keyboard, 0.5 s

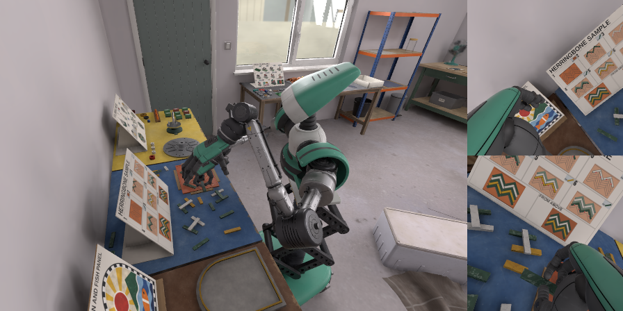R -132 790 917, -3 98 -18, -94 -9 -32, 4, tips 18 33 107, 18 59 108, 7 45 63, -10 42 56, -22 42 51. L -67 434 562, 0 100 0, 98 0 20, 96, tips 15 12 123, 21 -106 124, 4 -106 125, -13 -107 122, -28 -104 102. Base. Camera 837, 2 55 84, 100 -3 0

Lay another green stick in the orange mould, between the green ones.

R> a54 w74 i1 e32 j2 x4
